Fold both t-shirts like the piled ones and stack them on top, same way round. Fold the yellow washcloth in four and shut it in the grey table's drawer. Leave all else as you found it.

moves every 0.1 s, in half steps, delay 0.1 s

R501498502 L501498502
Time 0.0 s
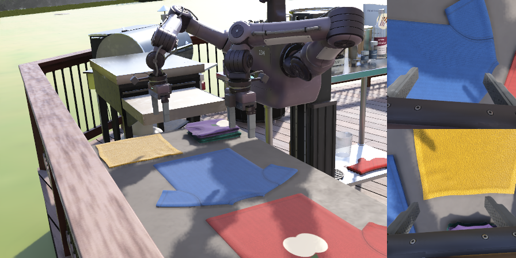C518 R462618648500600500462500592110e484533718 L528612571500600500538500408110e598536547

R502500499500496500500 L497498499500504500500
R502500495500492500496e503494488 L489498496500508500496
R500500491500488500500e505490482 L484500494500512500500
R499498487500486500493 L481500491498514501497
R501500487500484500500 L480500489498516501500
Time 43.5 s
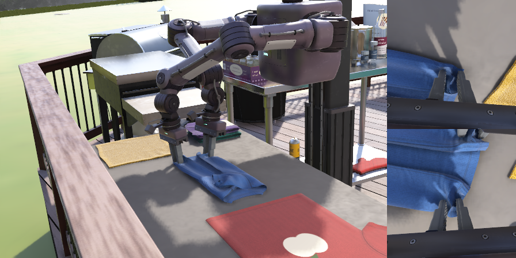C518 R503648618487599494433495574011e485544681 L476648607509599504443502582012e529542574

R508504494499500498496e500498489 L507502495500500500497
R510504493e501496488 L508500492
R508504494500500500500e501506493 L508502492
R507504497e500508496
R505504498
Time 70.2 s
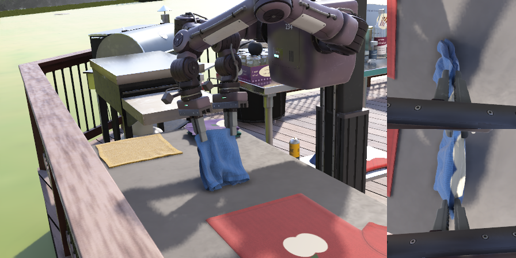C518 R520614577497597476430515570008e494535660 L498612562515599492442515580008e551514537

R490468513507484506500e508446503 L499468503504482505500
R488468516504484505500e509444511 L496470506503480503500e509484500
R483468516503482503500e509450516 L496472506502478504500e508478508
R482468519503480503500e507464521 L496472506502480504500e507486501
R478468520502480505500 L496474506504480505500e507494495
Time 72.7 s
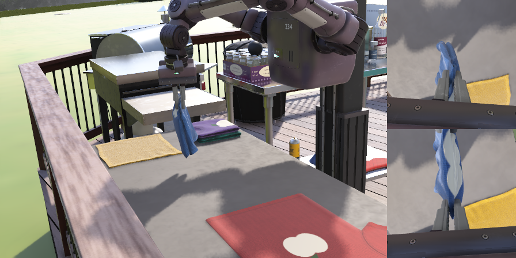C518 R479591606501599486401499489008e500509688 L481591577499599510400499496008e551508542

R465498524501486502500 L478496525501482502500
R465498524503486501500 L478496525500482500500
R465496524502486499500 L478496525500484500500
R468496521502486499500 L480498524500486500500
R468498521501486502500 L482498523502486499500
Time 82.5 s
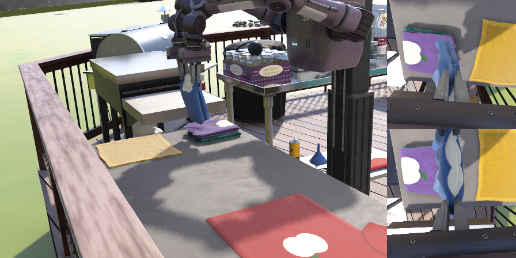C518 R485590686503599487409497458007e531509753 L495589660493599511408497462008e572514626

R495498493496502511500 L499500494495498509500
R496500495496502511500 L498500495496498511500
R497500497496500511500 L496500495497500512500
R496500495496500511500 L498502495495500513500
R496502495495502513500 L498502495495498513500
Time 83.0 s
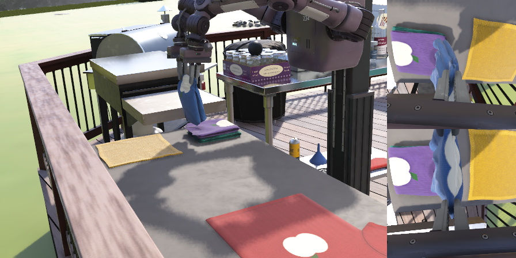C518 R483591685493598483410486459007e531510758 L493590659483598506409486462008e573513621

R496504495496502515500 L498504495495498513500
R497504497496500515500 L498506495495498513500
R498504496493500514500 L498506496494500516500
R498504496494502516500 L498506496494500516500
R498506496494502516500 L499506498494498516500
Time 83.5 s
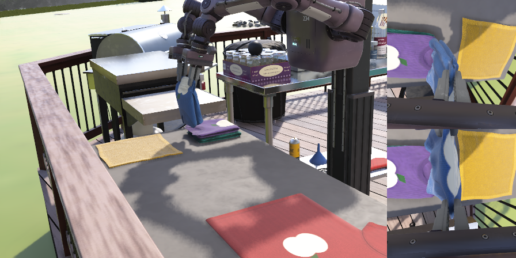C518 R481592684479595478412472462007e532512764 L492592658470595501412472462008e574513617

R499506498494502516500 L500510496494498516500
R500510500494502516500 L501514497494498516500
R502516499494500516500 L504518498494500516500
R507526501494500516500 L509524500494500516500
R512530503494502516500 L514530502495498518500
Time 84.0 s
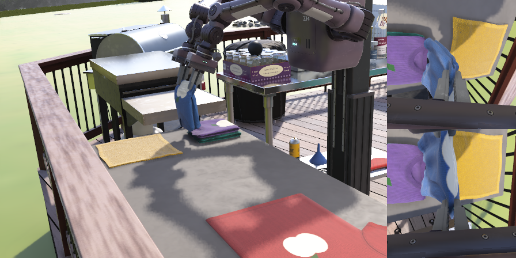C518 R481597684465590473417457465007e533515770 L492597658456590495417457463008e575514613

R522528506495502513500 L520528506496498515500
R528524509496500511500e501528526 L526524508496500511500
R531520510496500511500e501530528 L530522509495500509500
R532520512497500508500e503522523 L533520511495500509500
R531518510498500505500e503514516 L533520510497500508500e498502505
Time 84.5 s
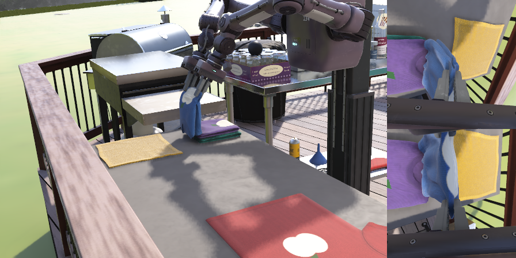C518 R488604687456584469422447467007e534522777 L498604661447584491423447465008e575516612

R531520510498500505500e503512512 L530520509
R528518509 L527518508499498503500
R526516508499500503500 L526516508499498503500
R523516507499502503500 L523514507500500504500
R521514508499502503500 L523512507
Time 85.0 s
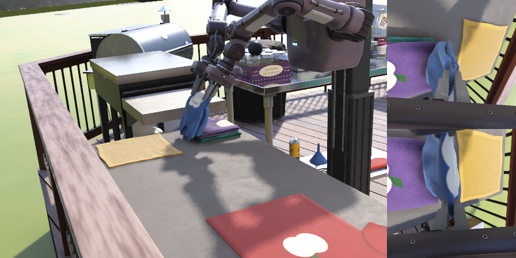C518 R494610690453582468423444469007e535525781 L505610664444582490425444465008e574517613

R520510506499500503500 L520512506499500503500
R515508504 L518510505497500503500
R510504502e499510503
R504500500e499508503
R502498499501500502500
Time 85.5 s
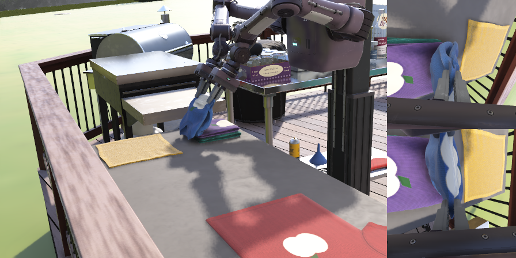C518 R497612691452582468424443469007e535527783 L508612665442581489426442466008e573518614

hold
hold
hold
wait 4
R507500501 L507500501
R512502503 L512504503
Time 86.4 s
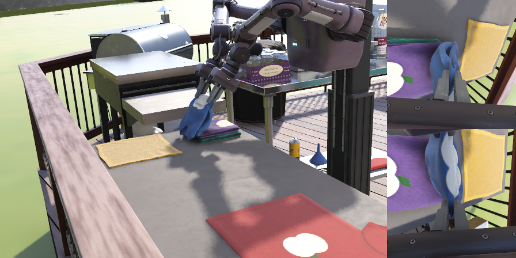C518 R497612691452581468424443469007e535527783 L508612665442581489426443466008e573518614

R515504504499500503500 L515506504
R515506504 L515504504499500503500
R516508506 L517506503
R518508505499500503500e502518510 L519508503499500503500
R519508505e504520514 L519510505
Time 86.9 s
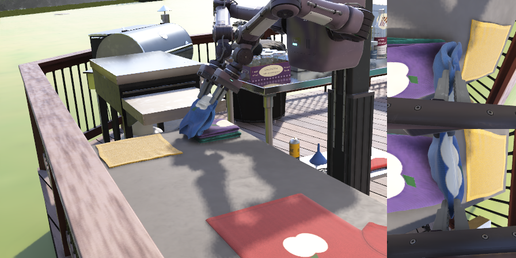C518 R501614692451581467425442469007e536530785 L512614666442580489426442466008e573519615

R520510506e502520510 L518510507499500503500
R518510507499500503500 L520510506
R518512507 L519512505499500503500
R520512506499502503500 L520514506499498503500
R520514506 L520514506499498503500
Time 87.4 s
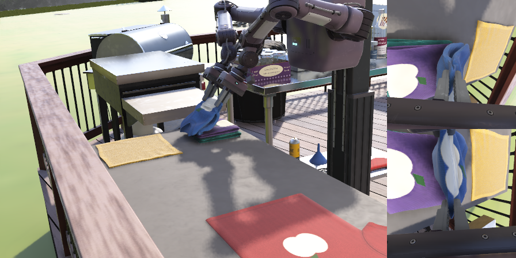C518 R506617694449579467426440470007e537534788 L516617668440579488427440466008e571521617

R520516506499500503500 L520514506499500503500e494504516
R520516506 L520516506499500503500
R520516506499500503500e506526513 L520516506500500504500
R518516505e510528513 L519516505
R518518505499500503500 L517518503499500503500
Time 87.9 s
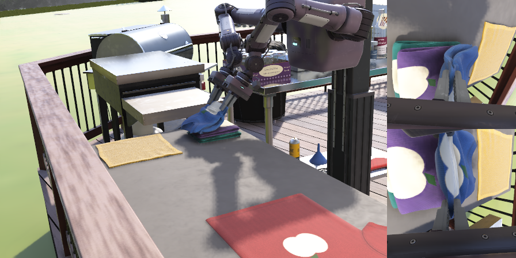C518 R511622696447578466427438471007e539539791 L521622670438578487429438466008e569523621

R514516502 L515518504
R512516503499500503500 L514518502499500503500
R512518503 L512518501
R512518503e506520508 L512516503499500503500
R510516502499500503500e507522512 L510514502
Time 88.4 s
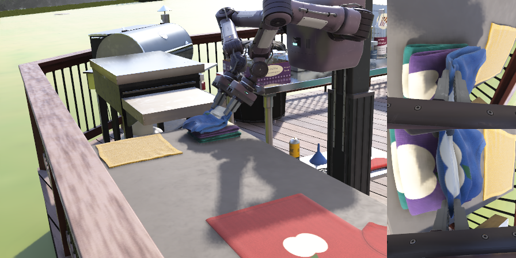C518 R514628698446577465428437471007e540543793 L524628672437577487430437467008e568527624

R508514503e505512507 L509514500
R505512502e502508504 L509514500
R506510499501500502500e501512502 L507514501
R506510499e503514501 L504510500499500503500
R504506500e501508502
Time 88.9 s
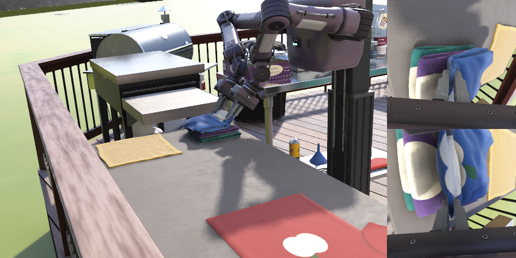C518 R515632698445576465429436471007e542547794 L526632672437576487430436467008e567530626

hold
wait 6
L502500499
hold
L502498499
hold
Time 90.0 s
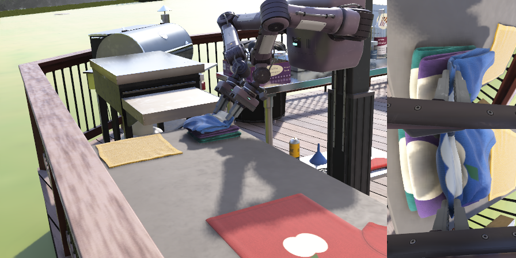C518 R515632698445576465429436471007e542547795 L526632672436576486431436467008e566530626

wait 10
R507504501 L507504501
R511510504500500500511 L512510501500500500511
R510506502 L510506502501500497500
R507498501501500497523 L507498501501500497523
R506494499504500494500 L506494499502500495500
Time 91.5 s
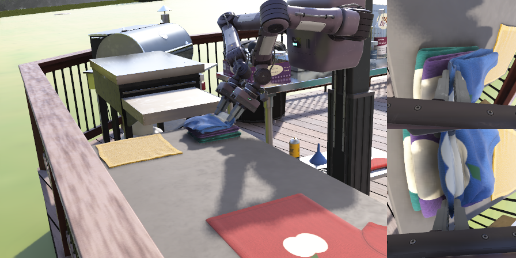C518 R517634699446576465429436471007e542547795 L527634673437577487430437467008e566531626

R509494500503500492533 L509494500503500492526
R514496502504498489500 L514496502506500489500
R521496508506498484500 L521496508506500484500
R526494510509500481500 L529496511507502482500e506488484
R532494512509500481500 L534494513509502481500e507488482
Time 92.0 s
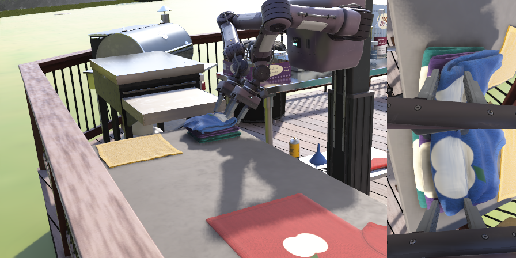C518 R520633700455584468422446468040e540545793 L531633674446584490423447465041e568529622

R536492512509498481500 L534490513509502481500e507496477
R535488511510498478500 L534486513508502479500
R531480510510500478500 L531480510508502479500
R523470507509500481500 L523470507508500479500
R512462503509498481500 L514462502507500482500
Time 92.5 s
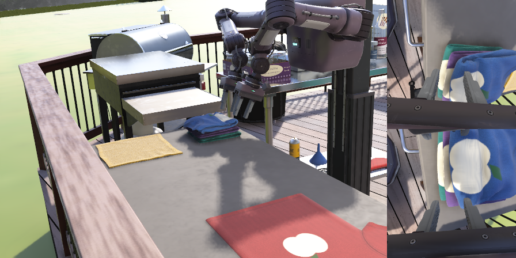C518 R529629704473593476414465463040e538541790 L539629678464593498414466463041e570526615

R504456500508498483500 L504456500508502483500
R494452496508500483500 L494452496508502483500
R488452492506500484500 L487454490506500484500
R490468493505498491500 L490470493502500490500
hold
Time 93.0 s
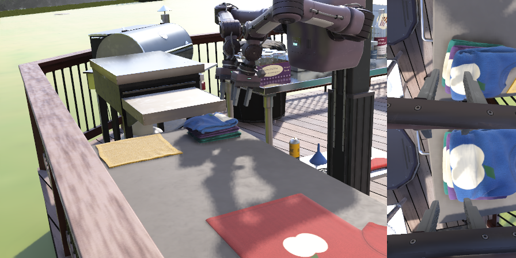C518 R527617703488598482410482461040e536535787 L538617677479598505409482461041e574522609

R502498499500500500500
hold
hold
hold
L503500497
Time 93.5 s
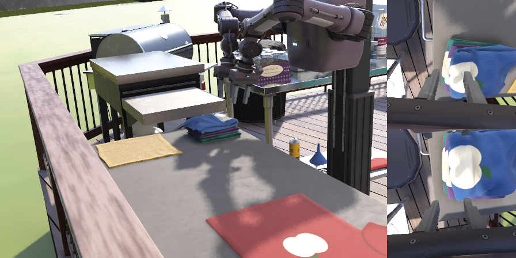C518 R527617703489598482410482460040e536535787 L538617677479598504409482462041e574522609

R503500497
L502500499
L502500499
hold
hold
B501502500
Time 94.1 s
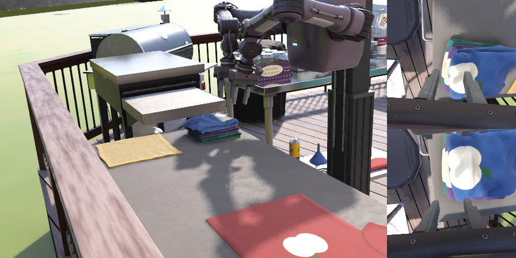C518 R527617703489598482410482460040e536535787 L538617677479598504409482462041e574522609

B502506500
B505513500
R503498497 B508521500
B510528500
B513534500
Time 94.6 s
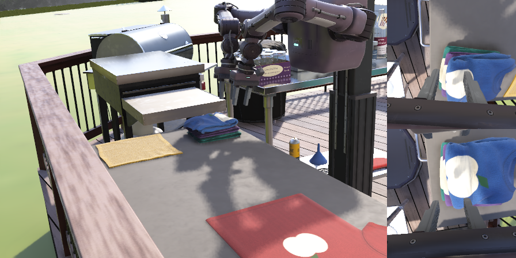C518 R527617694489598482410482460040e536535777 L538617668479598504409482462041e574522599

B515539500
B517544500
B518549501
B520553501
B522557500
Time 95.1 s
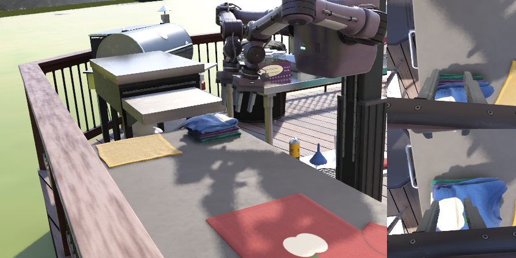C518 R528617666489598482410482460040e537535750 L539617640479598504409482462041e575522572

B523561500
B524563500
B524564501
B525565501
B525565500
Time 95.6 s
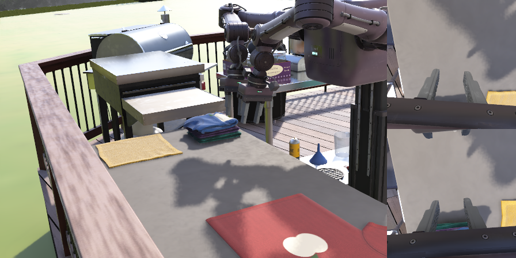C518 R529617628489598482410482460040e538535712 L539617602479598504409482461041e576522534

B524565500
B524563500
B523561500
B522558500
B521555501
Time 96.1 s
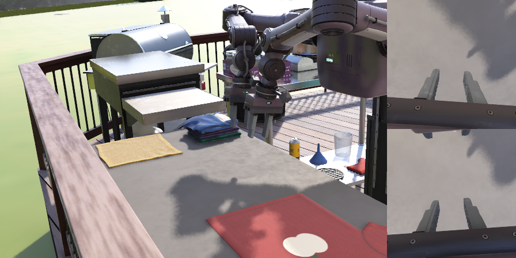C518 R530617591489598482410482460040e539535675 L540617565479598504409482461041e577522497

B519551501
B517546500
B515540500
B514534500
B511529500
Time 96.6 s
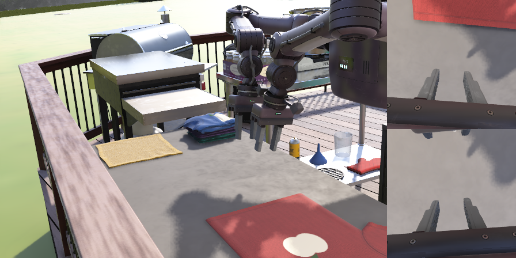C518 R531617564489598482410482460040e539535648 L541617538479598505410482461041e578522471

B508523500
B506516500
B504508500
hold
hold
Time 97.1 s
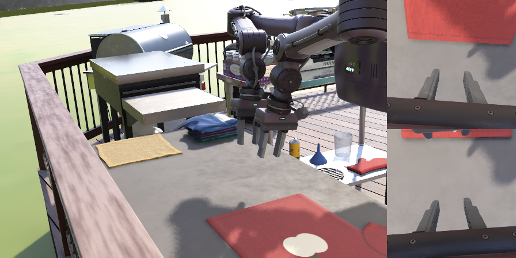C518 R531617556489598483410482460040e539535640 L541617530479598505410482461041e578522463

hold
hold
hold
R497500488502500499500 L498500481
R493500484 L495500469499500498500
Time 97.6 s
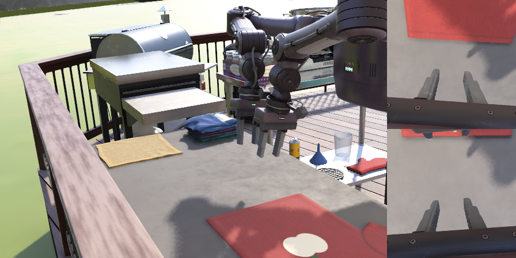C518 R530617556489598483410483460040e539535639 L541617529479598504410482461041e578522462

R488502479504502498500 L493500459500500496500
R488504477505502498497 L491498454500500496500
R487504475 L491500449498500496500
R486504473504500498500 L491500445498500496497
R484504470505500496500 L489500441498500496500
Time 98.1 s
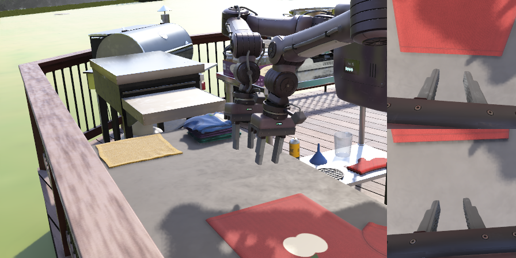C518 R526618549491599486409486460037e533534630 L538617516483599504409486462041e583523453

R483506466505502496500 L486502438498500496500
R483508466505502498500e481484447 L485504437499500494500e518498477
R483508466505500498500e484476444 L485504432499500494500e519496479
R480508465505500498497e486484443 L484504430498500495500
R481510462505502496500 L483506431498500495500
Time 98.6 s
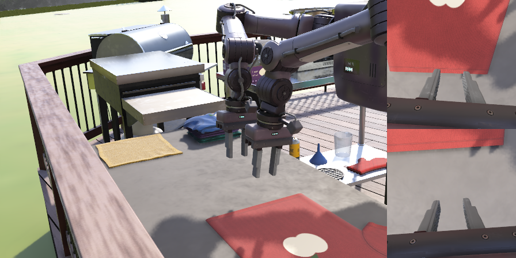C518 R520621540495600492409492460037e529530616 L533619498489599503408490462038e588522446

R481512462507502495500 L482506429499500494500
R481512462507502497500 L482508429499500494497
R481512462505502498500e494494437 L481508427498500495500
R481514462505502498500e499488433 L481508427498500495500
R481512462505500498500e500496435 L482508429498500495496
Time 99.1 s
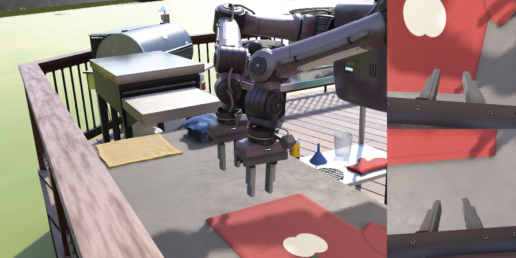C518 R514625529499600498408498462034e527529599 L527621478495600501408496462035e591524443

R483512462504500498500e500508436 L483510431498500495500
R484516463502500499497 L479510433498500495500
R484518463 L480512435498500495500
R484518463 L479514437
R485518465 L480518439
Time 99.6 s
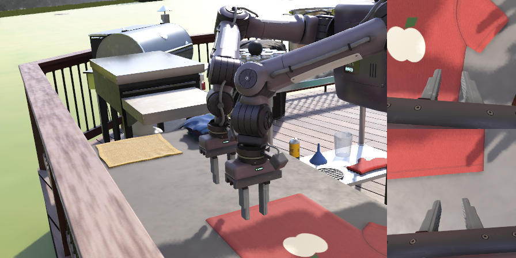C518 R509630518500600500408500462034e527532585 L521625459500600500407500462034e589526444

R485518467 L480522441500500500497
R485520467 L479524444e483536510
R488520468 L481526447
R489518470 L483530451
R491516474 L482528455e476544519
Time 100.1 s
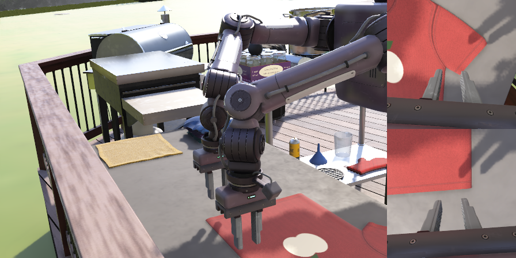C518 R505636508500600500408500462031e529537573 L515633443500600501407501462031e585534446

R492518477 L482528460e472552526
R493516479 L486528463e472552534
R493516479 L489524465e473544538
R495512483 L490520472
R496510486 L492516477
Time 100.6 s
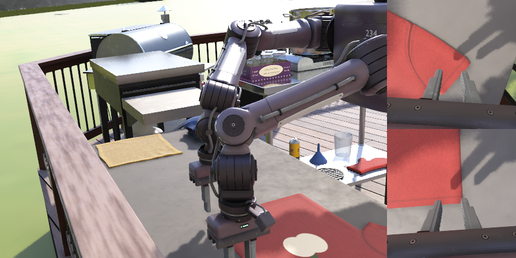C518 R502640502500600500408500462031e533542564 L510640432500600501407500462031e579546453

L498508490
hold
hold
R503498501
hold
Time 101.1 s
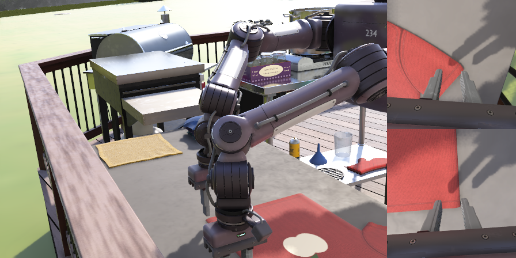C518 R502641501499600500408500462031e533543563 L509642430500600500407500462031e578548456

hold
hold
hold
R502498505 L507496506
R502498510 L510496509
R502498510 L511496510
